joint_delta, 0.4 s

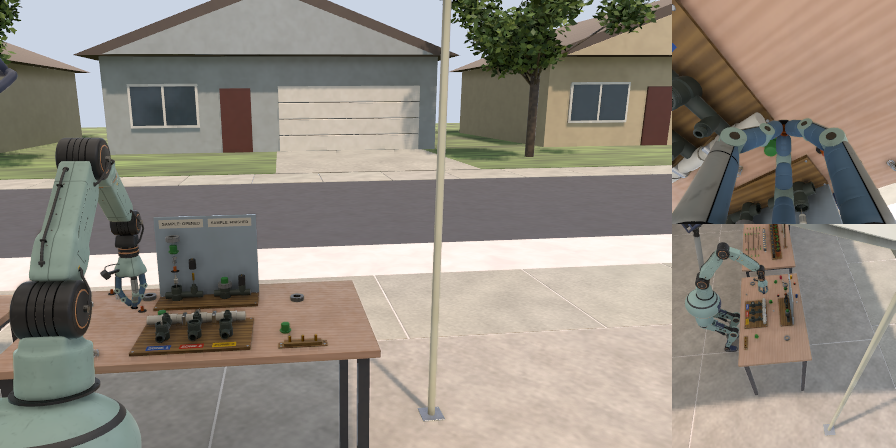R joints -3 25 99 -1 45 -26, 486 29 87, 1 0 -100, 87 50 1, 5, tips 0 -11 146, 10 5 146, -9 5 146. Torso joints 160. Base. Camera -1051 -534 685, 97 -4 -23, -4 -100 -1

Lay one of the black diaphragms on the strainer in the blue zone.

R597406642525457387495t500502499i497499498m502499499
